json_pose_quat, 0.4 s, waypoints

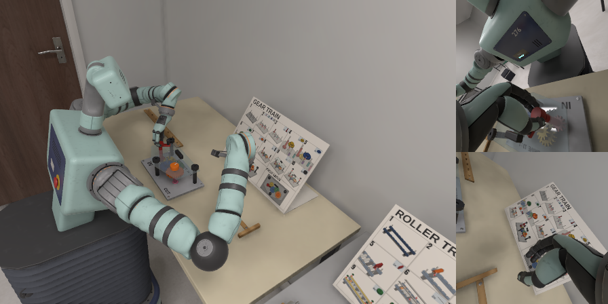R 502 -301 167, 0 0 -100, 86 50 0, 28, tips 13 19 105, 20 59 105, 5 60 105. L 362 75 117, 0 0 -100, 74 67 0, 18, tips 13 -23 104, 20 -53 106, 6 -54 105. Base. Camera -8 -872 807, 49 64 -59, 82 -56 7
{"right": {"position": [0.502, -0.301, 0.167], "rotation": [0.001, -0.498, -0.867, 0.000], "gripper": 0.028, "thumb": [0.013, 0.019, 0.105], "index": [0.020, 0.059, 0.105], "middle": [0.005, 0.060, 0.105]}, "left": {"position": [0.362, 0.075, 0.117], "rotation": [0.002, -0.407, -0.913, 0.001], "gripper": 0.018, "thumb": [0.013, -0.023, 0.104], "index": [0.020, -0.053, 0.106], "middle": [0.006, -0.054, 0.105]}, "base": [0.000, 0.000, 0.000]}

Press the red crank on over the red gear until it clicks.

{"right": {"rotation": [0.002, -0.496, -0.869, 0.003], "thumb": [0.013, 0.019, 0.104], "index": [0.019, 0.060, 0.105], "middle": [0.006, 0.060, 0.105]}, "left": {"position": [0.363, 0.075, 0.116], "rotation": [0.001, -0.407, -0.913, 0.003], "gripper": 0.003, "thumb": [0.016, -0.046, 0.096], "index": [0.018, -0.042, 0.102], "middle": [0.005, -0.045, 0.101]}}
